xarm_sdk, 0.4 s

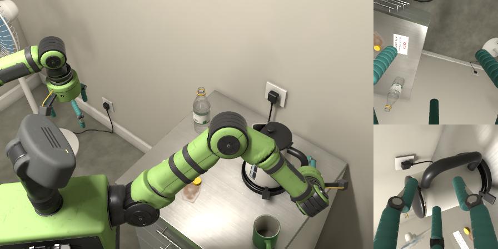R 200 -683 227, 81 -20 -56, -58 -43 -69, 52. L 348 -34 389, 0 0 -100, 0 100 0, 102. Camera -536 -324 1340, 65 -2 -76, -8 -100 -4
right.set_servo_cartesian([199.7, -683.1, 227.5, -129.1, -27.5, -83.0])
right.set_gripper_position(435)
left.set_servo_cartesian([348.0, -34.1, 389.2, -179.9, 0.0, -180.0])
left.set_gripper_position(850)

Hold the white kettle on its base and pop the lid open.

right.set_servo_cartesian([198.8, -697.5, 155.2, -121.8, -26.1, -94.0])
left.set_servo_cartesian([348.0, -34.9, 389.0, -180.0, 0.0, -180.0])
